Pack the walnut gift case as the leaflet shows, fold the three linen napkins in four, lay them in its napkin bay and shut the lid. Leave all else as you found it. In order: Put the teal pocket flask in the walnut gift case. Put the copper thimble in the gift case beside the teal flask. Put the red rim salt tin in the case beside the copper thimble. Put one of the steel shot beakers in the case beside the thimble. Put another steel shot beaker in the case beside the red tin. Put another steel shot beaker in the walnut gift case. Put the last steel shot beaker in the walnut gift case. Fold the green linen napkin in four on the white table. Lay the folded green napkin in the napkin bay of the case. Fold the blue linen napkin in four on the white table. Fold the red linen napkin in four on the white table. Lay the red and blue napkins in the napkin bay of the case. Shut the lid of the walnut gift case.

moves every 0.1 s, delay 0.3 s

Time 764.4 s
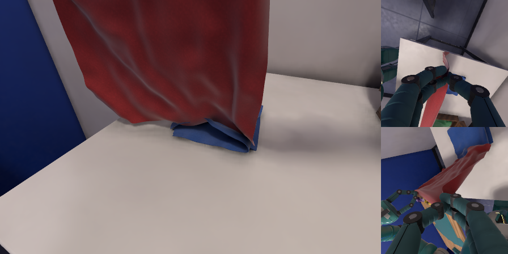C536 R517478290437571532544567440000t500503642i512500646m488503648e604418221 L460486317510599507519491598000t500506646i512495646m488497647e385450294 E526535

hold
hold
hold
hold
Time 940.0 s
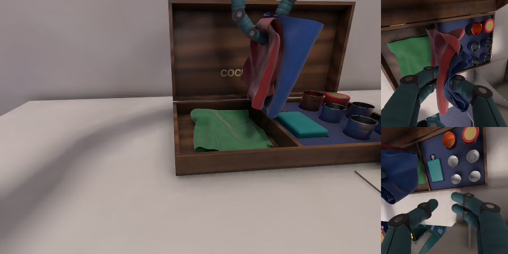C528 R578495320469595502595531494022t500480646i512519646m488520647e619436249 L532503335534594497594466491000t500510646i512493647m488493647e455451289 E503529

L508503502500492494500
L507503502500493495500
L505502501499494496500
L503502500499496498500
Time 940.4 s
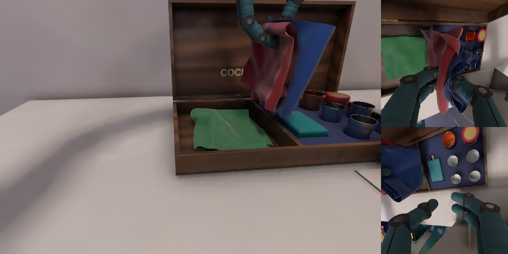C528 R578495320469595502595531494022t500480646i512519646m488520647e619436249 L535504337542591503591458503000t500510646i512493647m488493647e452451289 E503529

L501501500500498499500
hold
hold
hold
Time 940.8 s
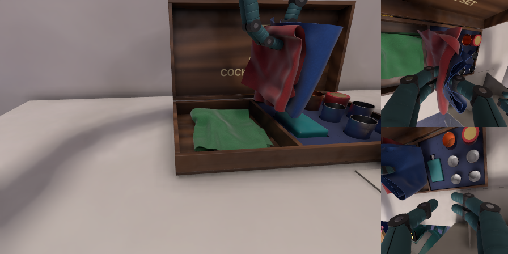C528 R578495320469595502595531494022t500480646i512519646m488520647e619436249 L537505337545589505589455510000t500510646i512493647m488493647e450452290 E503529

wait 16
L504500500500500499500
L507501501500500498500
L511502501500500498500
L514502501500500497500
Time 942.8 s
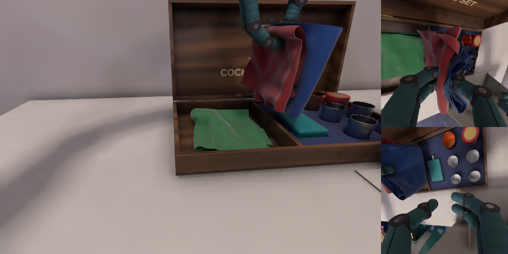C528 R578495320469595502595531494022t500480646i512519646m488520647e619436249 L538505337546589505588454509000t500510646i512493647m488493647e451452290 E503529

L516502501501500496500
L515502501501500496500
L513504502500500497500
L510507501500500497500
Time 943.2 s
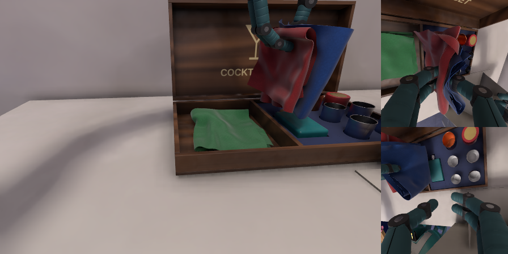C528 R578495320469595502595531494022t500480646i512519646m488520647e619436249 L543506337549587505586450509000t500510646i512493647m488493647e454455290 E503529

L504509500
L498508500501500498500
L494508500
L493509499
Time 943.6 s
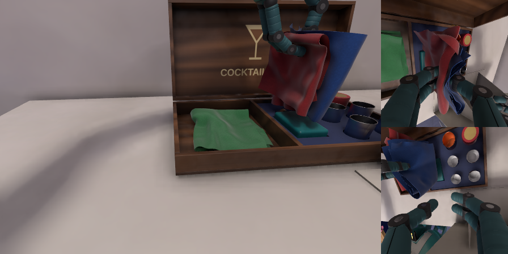C528 R578495320469595502595531494022t500480646i512519646m488520647e619436249 L547509338553585505584447509000t500510646i512493647m488493647e457458290 E503529

L494508499
L494507499
L493506500
L493506499
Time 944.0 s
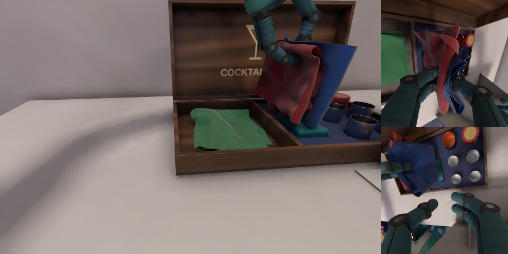C528 R578495320469595502595531494022t500480646i512519646m488520647e619436249 L545512338554584506584446508000t500510646i512493647m488493647e453459290 E503529

L493506499e493499501
L493506499e493499500
L494504500e493501500
L495504500499500499500e494502501
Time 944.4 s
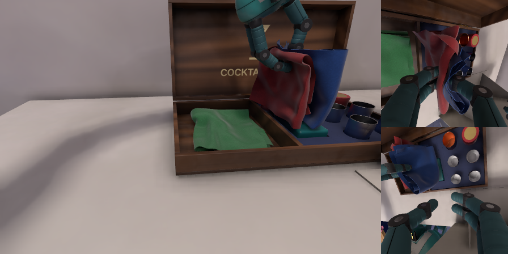C528 R578495320469595502595531494022t500480646i512519646m488520647e619436249 L542515337554584506584446509000t500510646i512493647m488493647e450460291 E503529

hold
L499500500500500500500
hold
hold
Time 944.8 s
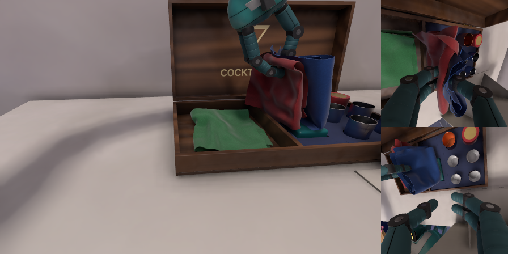C528 R578495321469595502595531494022t500480646i512519646m488520647e619437249 L540517337554584505583445509000t500510646i512493647m488493647e447461291 E503529

hold
hold
hold
hold
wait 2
